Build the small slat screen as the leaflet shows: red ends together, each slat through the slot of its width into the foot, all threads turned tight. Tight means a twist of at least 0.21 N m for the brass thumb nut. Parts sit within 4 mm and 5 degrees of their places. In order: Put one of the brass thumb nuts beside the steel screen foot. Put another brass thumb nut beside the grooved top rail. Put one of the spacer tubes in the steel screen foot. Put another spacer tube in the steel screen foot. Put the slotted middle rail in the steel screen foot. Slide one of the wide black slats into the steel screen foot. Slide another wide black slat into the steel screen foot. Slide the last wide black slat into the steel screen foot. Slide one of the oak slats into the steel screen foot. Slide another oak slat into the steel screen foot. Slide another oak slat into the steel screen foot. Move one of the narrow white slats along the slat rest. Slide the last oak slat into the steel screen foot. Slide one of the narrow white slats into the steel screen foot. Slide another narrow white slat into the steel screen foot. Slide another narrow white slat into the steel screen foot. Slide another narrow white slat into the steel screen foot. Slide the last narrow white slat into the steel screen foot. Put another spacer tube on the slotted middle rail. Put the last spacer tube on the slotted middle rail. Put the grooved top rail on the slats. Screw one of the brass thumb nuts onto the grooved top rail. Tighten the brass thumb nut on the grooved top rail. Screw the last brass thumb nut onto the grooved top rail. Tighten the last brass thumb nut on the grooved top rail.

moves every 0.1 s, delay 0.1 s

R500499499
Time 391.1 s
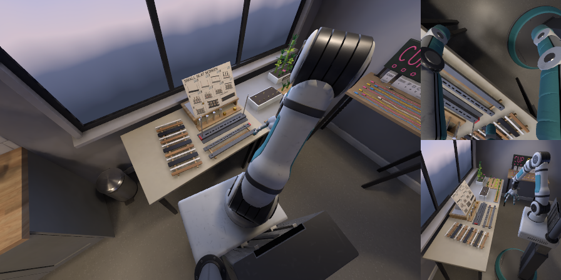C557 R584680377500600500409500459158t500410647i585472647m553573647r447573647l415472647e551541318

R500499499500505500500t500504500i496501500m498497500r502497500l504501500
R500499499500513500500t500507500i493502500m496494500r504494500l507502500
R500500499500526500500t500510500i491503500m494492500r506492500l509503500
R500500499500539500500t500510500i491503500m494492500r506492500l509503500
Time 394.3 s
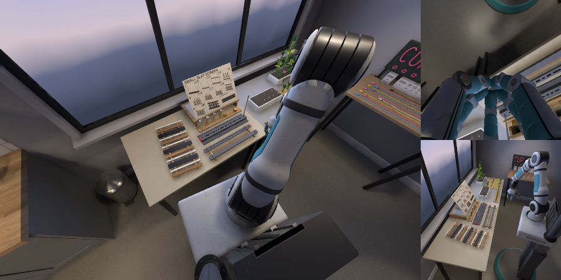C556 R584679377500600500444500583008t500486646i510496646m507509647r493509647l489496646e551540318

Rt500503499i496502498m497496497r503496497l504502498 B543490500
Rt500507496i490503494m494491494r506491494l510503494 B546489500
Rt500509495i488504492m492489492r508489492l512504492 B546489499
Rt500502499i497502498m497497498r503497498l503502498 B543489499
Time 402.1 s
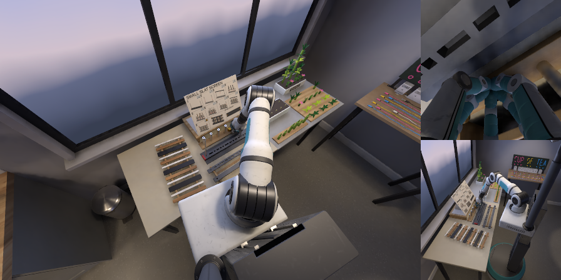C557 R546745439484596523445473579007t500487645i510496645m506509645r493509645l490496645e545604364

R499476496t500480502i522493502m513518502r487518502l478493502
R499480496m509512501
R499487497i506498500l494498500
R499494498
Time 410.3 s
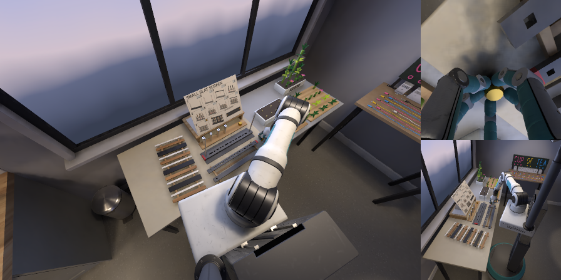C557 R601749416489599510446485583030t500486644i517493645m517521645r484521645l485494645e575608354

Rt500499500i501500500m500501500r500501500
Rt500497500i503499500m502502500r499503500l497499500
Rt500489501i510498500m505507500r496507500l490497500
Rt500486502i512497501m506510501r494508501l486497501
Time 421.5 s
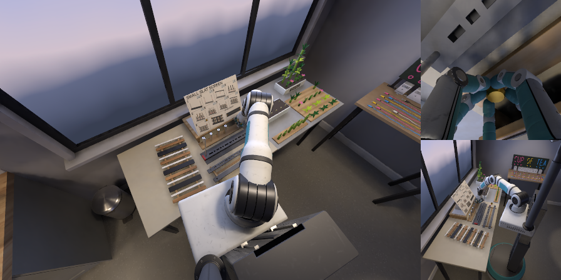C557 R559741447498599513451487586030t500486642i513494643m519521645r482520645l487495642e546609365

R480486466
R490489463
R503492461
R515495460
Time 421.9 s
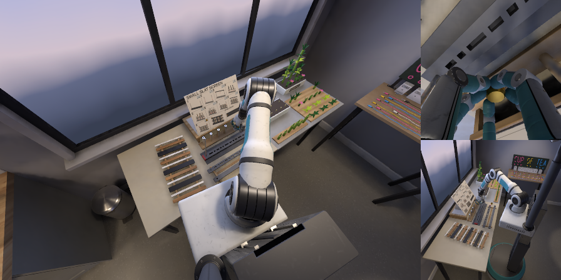C557 R551735433498599514451487586030t500486642i513494643m519521645r482520645l487495642e543593362

R523497461
R527498462
R530499466
R534499471
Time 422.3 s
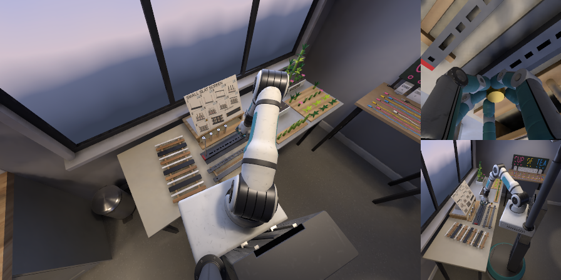C557 R560734416498599514451487586030t500486642i513494643m519521645r482520645l487495642e549584358

R538499477
R541500482
R544500487
R546500490
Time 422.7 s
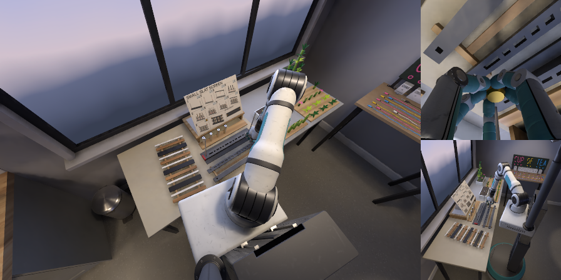C557 R575734407498599513451487586030t500486642i513494643m519521645r482520645l487495642e560582354

R547501492
R546502493
R541506495
R535512496
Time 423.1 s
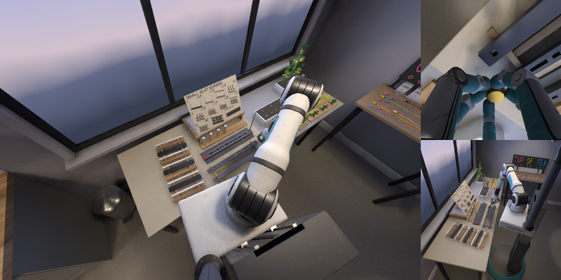C557 R598736403498599513451487586030t500486642i513494643m519521645r482520645l487495642e572586350

R526515498
R516514499
R508510499r507495497
hold
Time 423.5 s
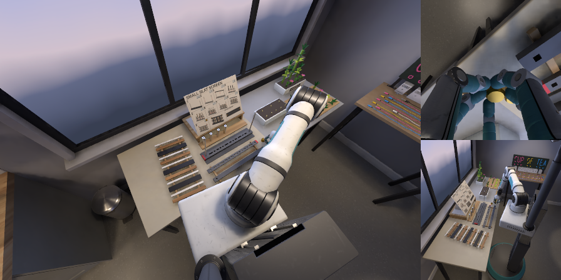C557 R610742402498599513451488586030t500486642i513494643m519521645r482520645l487495642e579594348

hold
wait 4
R499498499
hold
hold
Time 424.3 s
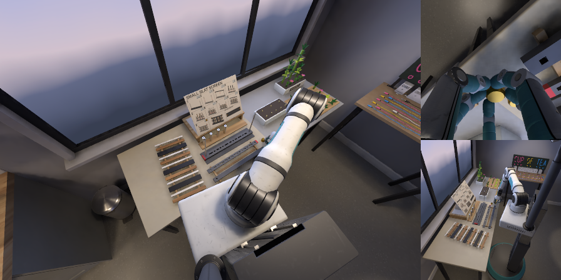C557 R610743402498599513451488586030t500486642i513494643m519521645r482519645l487495642e579596348

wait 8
R500501499
R500504499
R500509499
R500511500
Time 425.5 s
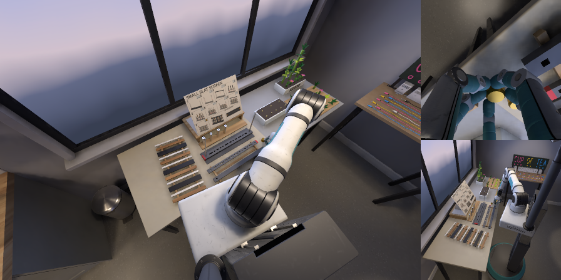C557 R610745402498599513451488586030t500486642i513494643m519521645r482519645l487495642e579597349

R499509499
R499506499
Rt500495502i502501500m496499499r505499499l497500501
Rt500485503i513498502m499504500r500505500l487497503
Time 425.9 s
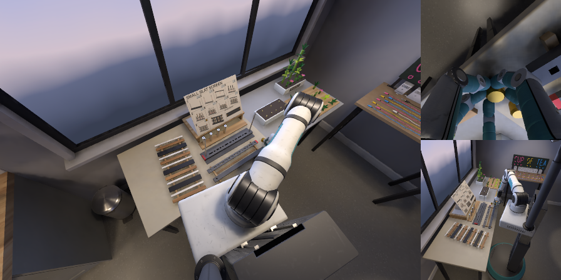C557 R610749402498599513451488586030t500486642i513494643m519521645r482520645l487495642e580601349

Rt500480504i520495503m502508502r498509502l481494504
Rt500484502i518495503m502508502r497509502l483495503
Rr497507501
Rm501502500r499503500
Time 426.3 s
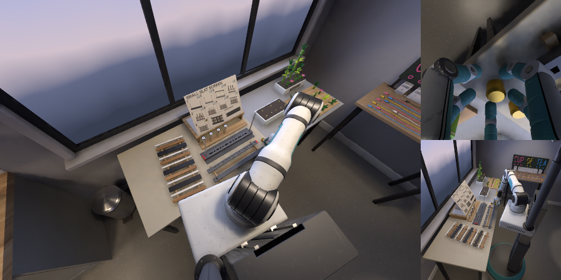C557 R610749402498599513451488586053t500465646i532490646m520528647r480528647l469490646e580601349

Rr500501500
hold
Rr500499500
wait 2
R500495498
R499489497500499500500
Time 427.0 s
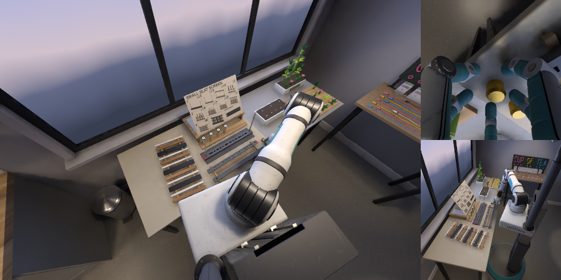C557 R610749402498599513451488586056t500464646i534489647m521529646r479529647l466489647e580601349

R497482497
R493477496498499500500
R486475496496498499500
R478475496495497499500
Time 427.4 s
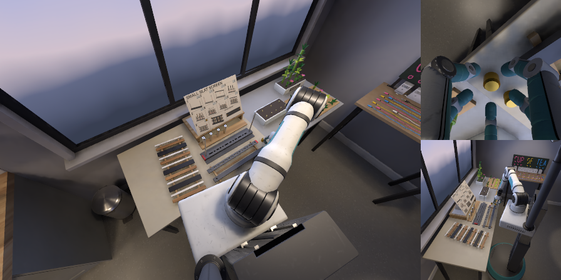C557 R608741401498599511450489586056t500464646i534489647m521529646r479529647l466489647e578594349

R473476495494496499500
R473477495494495499500
R478482496495496499500
R485488497496498500500
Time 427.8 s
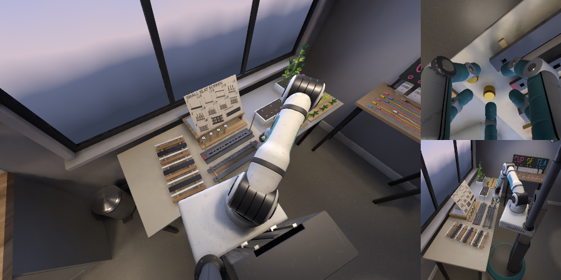C557 R597731399500600503444498583056t500464646i534489647m521529646r479529647l466489647e571583349

R492494498498499500500
R498497499
hold
hold
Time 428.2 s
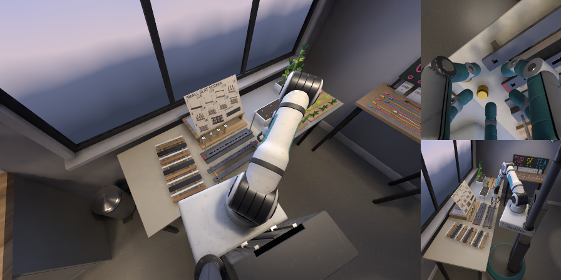C557 R595729399500600500443500582056t500464646i534489647m521529646r479529647l466489647e568581350

hold
Rt500492503i511497503m505506503r495506503l489496503
Rt500475505i537488503m515520505r485520505l463488503
Rt500458503i559481494m522530503r478531503l441481494
Rt500458497i562480481m526535497r474536497l438480481
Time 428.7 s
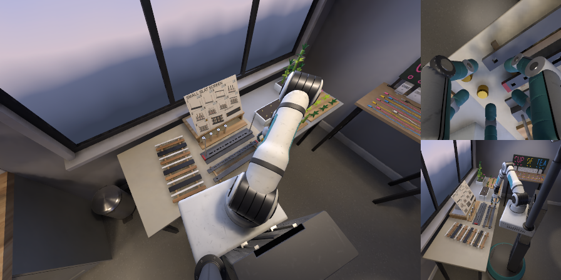C557 R595729399500600500443500582076t500453650i548485650m527537650r473536650l452485650e568581350

Rt500473495i543486479m519525495l456486479
Rt500487496i519494488
Ri509497493l491497493
Rm501502499
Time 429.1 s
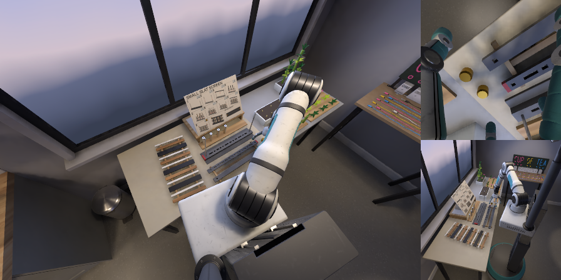C557 R595729399500600500443500582158t500412647i608465633m552571647r448571648l390465632e568581350

hold
R500499497t500507500m499499500r501499500
R504498492t500511500m497496500r503496500
R508496486t500512500m495493500r505494500
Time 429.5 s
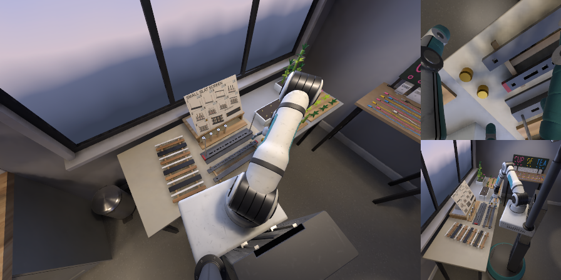C557 R595729398500600500443500582158t500412647i612464630m553572647r448572647l387464629e568581349

R511495480t500509500m494492500r506492500
R513495476t500507500m494492500r506492499
R515494475m494492500r506492499
R514494475t500504500m494492500r506492500
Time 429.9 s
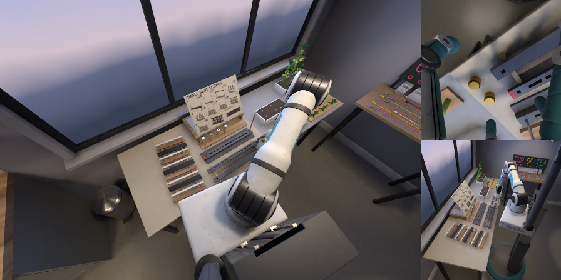C557 R600728391500600500443500582136t500426647i612464630m546563647r455562647l387464629e571578346

R512495476t500505500m493491500r506492500
R509494480t500506500m493491500r506491500
R504494484t500507500m493491500r506491500
R499494487t500507500m494491500r506491500
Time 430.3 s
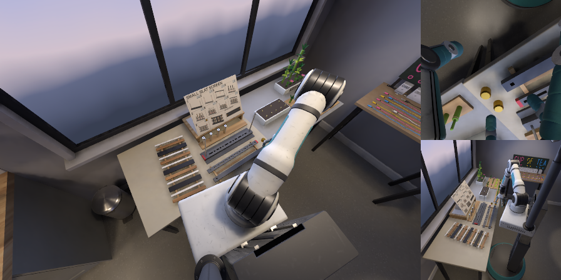C557 R605725381500600501443500582115t500432647i612464630m538552647r462552647l387464629e575574341

R496494492t500507500m494491500r507491500
R493495496t500508500m494491500r507491500
R486495501t500508500m493491500r507491500
R480494506t500508500m493491500r507490500
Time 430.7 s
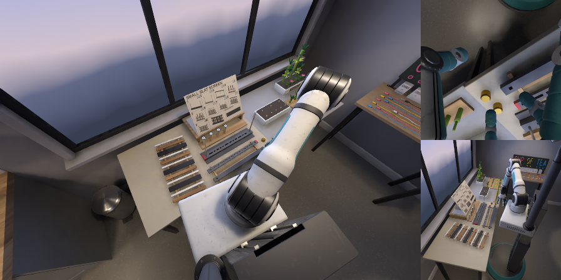C557 R604723378500600500443500582091t500441647i612464630m530541647r470541647l387464629e575571339

R478494510t500509500m493490500r507490500
R477495511t500510500m493490500r507490500
R475495512t500511500m493490500r507491500
R473495514t500511500m493491500r507491500
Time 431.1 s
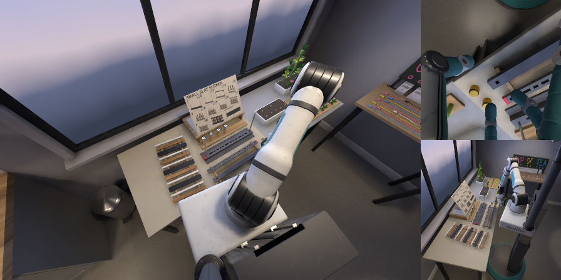C557 R595721382500600500443500582065t500453647i612464630m522530647r478530647l387464629e569568341

R471495515t500511500m496495500r504495500
R471495515t500511499m496495499r504495499
R472495515t500511499
R472495515t500503499m499498499r501499499
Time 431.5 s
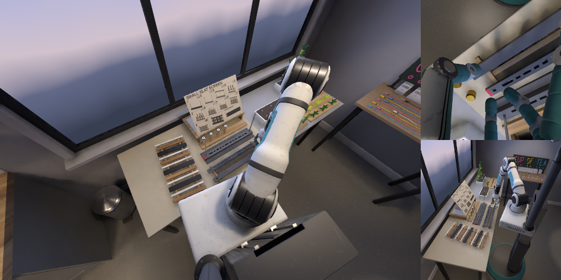C557 R583719388500600500443500582042t500467647i612464630m516522647r485522647l387464629e561567345

R471494515t500502499i499500501m497496499r502496499l502500501
R471494516t500500501i501500499m499499500r500499500l500499500
R472495515t500503501l499500499
R473495514t500503501l499500499
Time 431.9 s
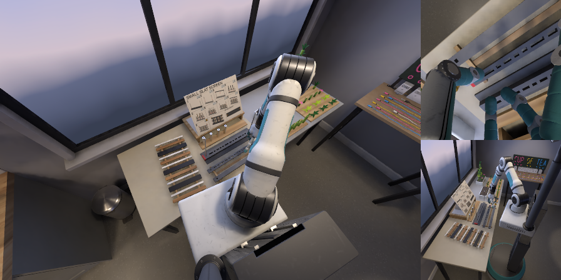C557 R570717396500600500443500582033t500472646i612464630m513518646r487518646l388463630e553566347

R472494515t500501499m500499500r501500500
R471494516t500504498i498500502m498497499r502497499l500500499
R472495515t500502500i500499500m500501500r500500501l497499497
R474496514t500501500i499500501m500499500r500499500
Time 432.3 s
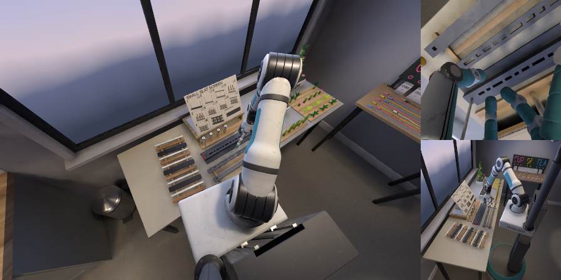C557 R557715403500600500443500582030t500475646i613464629m513518646r487518646l391465633e545566350

R475496516t500504499i497501503m498497499r502497499l498499498
R475496517t500500501i501500500m501501500r499501500l498499498
R475496518i501500499l497499498
R476496520m502503501l496499496
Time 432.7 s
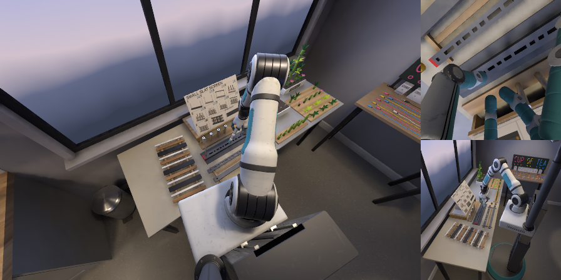C557 R546714410500600500443500582026t500478646i611464630m512516646r488517646l391465633e538568352

R478497522
R480498522i502499498
R481499523i503499497
R482500524
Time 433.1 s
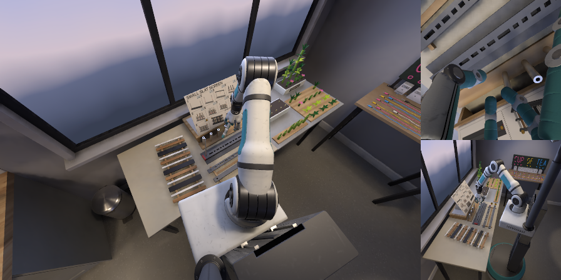C557 R536713420500600500443500582031t500476647i611464631m514519646r486519646l388464630e533572355

R484503523
R486505520
R490508514
R494510509
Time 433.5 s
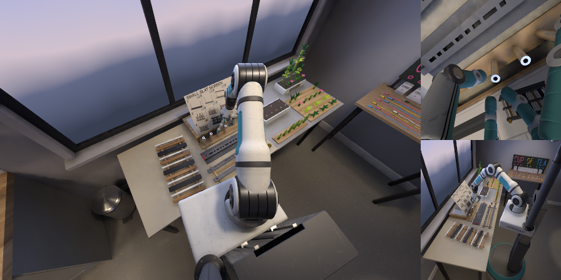C557 R528714430500600500443500582031t500476647i612464630m514519646r486519646l387463629e529579358

R497512504
R499511501
R500506500500501500500
hold
